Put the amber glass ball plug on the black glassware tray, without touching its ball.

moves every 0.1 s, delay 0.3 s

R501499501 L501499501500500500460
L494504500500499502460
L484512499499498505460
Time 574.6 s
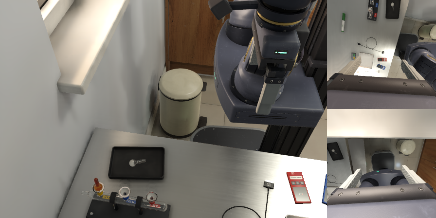C548 R495599472500600500509500600110e556553519 L541598351500600500509500600110e580551418

L470521497499496508500
L459528495499495512500
R501500500 L452532495499494514460
L450532495498494514460
L450531495498493514460
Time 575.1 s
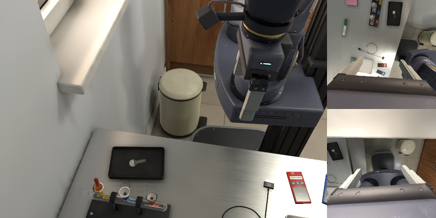C548 R495599472500600500509500600110e556553519 L530606350490600499504501600086e579551415

L450531494498493515469e491500483
L450531495499494515500e489501481
L451531494499494514500
L451531494498494514500
L451531494498493515500
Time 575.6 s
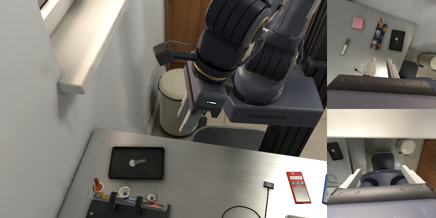C548 R495599472500600500509500600110e556553519 L504623346467594494492503600026e576551406

L453532494498493515500
L453533494498494515500
L458532494498494513500
L465529495498495512500
L474524496499496510500
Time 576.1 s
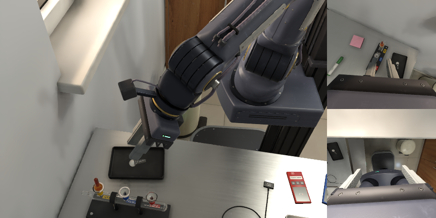C548 R495599472500600500509500600110e556553519 L479640343446583487480502598026e568555389

L483519497499497507500
L491511499499498504500
hold
hold
hold
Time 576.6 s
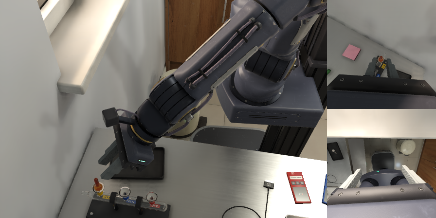C548 R495599472500600500509500600110e556553519 L466652341436575482473500596026e561560378

hold
hold
hold
L502498501
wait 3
L497507500
L494514499500500501500
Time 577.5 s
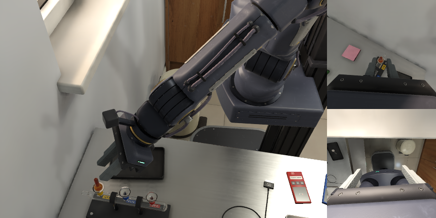C548 R495599472500600500509500600110e556553519 L466651341436574482473500596026e561560377

L492518498
L493516498
L494512499
L496508499
L499503500
hold
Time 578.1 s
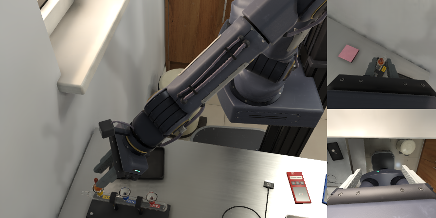C548 R495599472500600500509500600110e556553519 L463660340435574482473500596026e556564371

hold
L501499501500500500474
hold
hold
hold
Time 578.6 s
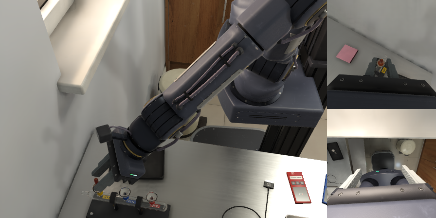C548 R495599472500600500509500600110e556553519 L462661340435574482473500596024e555565371

hold
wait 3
L502491501
L502484501
L502481501504496501500
L502485500509491501500
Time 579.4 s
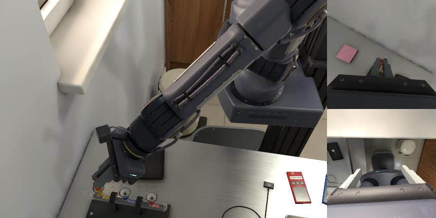C548 R495599472500600500509500600110e556553519 L462660340435574482473500596008e555565371

L504485501515485501500
L507483504519481501500
L513484508523477501500
L517488512526474501500
L520495516528473501500
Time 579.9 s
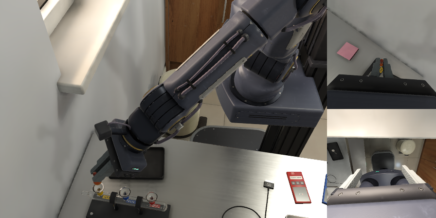C548 R495599472500600500509500600110e556553519 L463652340437576484456482588008e558561377

L521500517528473502500
L522505518528472502500
L522509518527473501500
L522513518527473501500
L521515518527473501500
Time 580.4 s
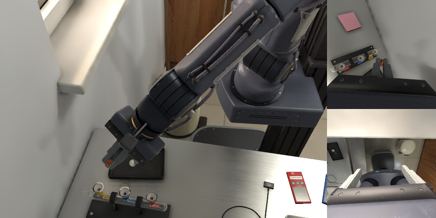C548 R495599472500600500509500600110e556553519 L472650346441580493427450547008e563557383

L520518518527473501500
L520520518528473502500
L519522517528473502500
L517523516527473501500
L515525515528473501500
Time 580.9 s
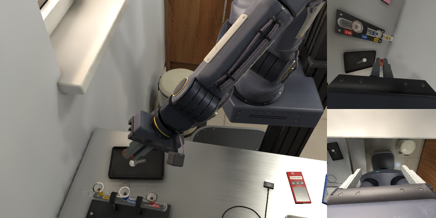C548 R495599472500600500509500600110e556553519 L482658355440580503421442481008e565557384

L514526514527473502500
L512527513527473502500
L510527512526473501500e490514475
L507525509524476501500
L505521507520479501500
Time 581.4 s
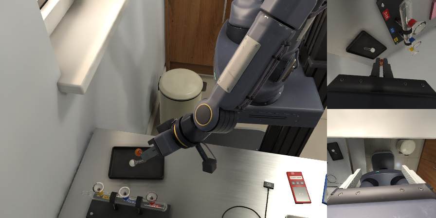C548 R495599472500600500509500600110e556553519 L490672363434574512450468420008e560560378

L503515505515484501500
L502510504511489501500
L501505502506494501500
hold
hold
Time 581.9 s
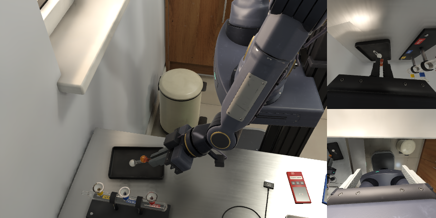C548 R495599472500600500509500600110e556553519 L492682366429569512481497402008e556567367

hold
hold
L502506501500498500500
L502512502500496499500
L502515502500495499500
L501514501500495499500
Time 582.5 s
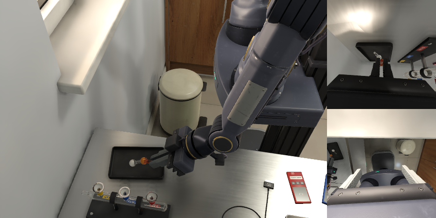C548 R495599472500600500509500600110e556553519 L492684366428569511484499401008e555568366

L501510500500496500500
L501506500
L502502501500499500500
hold
L501499501
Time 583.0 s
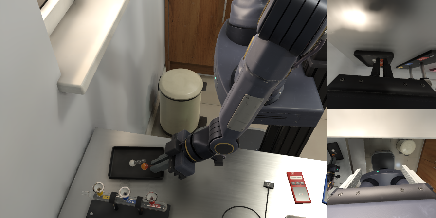C548 R495599472500600500509500600110e556553519 L492690366428569507491500400008e551573361

hold
L501499501500500500510
L501499501500500500507
hold
hold
hold
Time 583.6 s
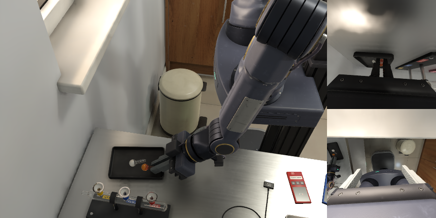C548 R495599472500600500509500600110e556553519 L492690366428569506491500400008e551573361

hold
L501498500
L501494500
L501487501
L502477501
L503469501500500500535
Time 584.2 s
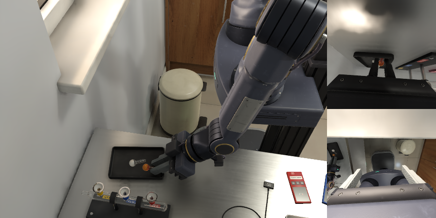C548 R495599472500600500509500600110e556553519 L492690366428570506491500400015e552572362

L505462501
L506460501
L506463500
L506472501
L504484500
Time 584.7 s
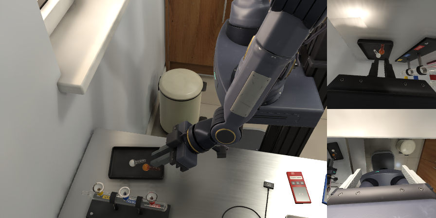C548 R495599472500600500509500600110e556553519 L494674366429570506491500400015e561560377

L502493501
hold
hold
hold
hold
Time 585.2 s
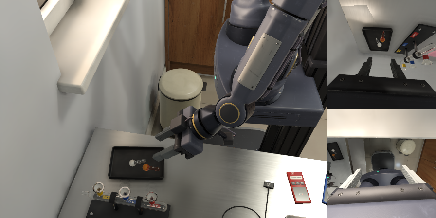C548 R495599472500600500509500600110e556553519 L495666366429570506491500400050e566556385

L501499500
hold
hold
hold
hold
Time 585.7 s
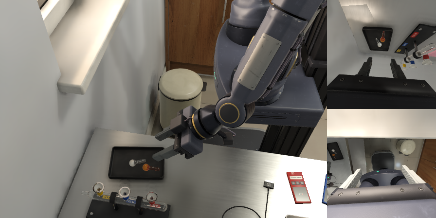C548 R495599472500600500509500600110e556553519 L495666366429570507491500400050e566556385

hold
hold
hold
hold
hold
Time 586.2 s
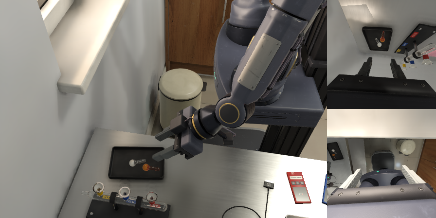C548 R495599472500600500509500600110e556553519 L495666366429570507491500400050e566556385

done
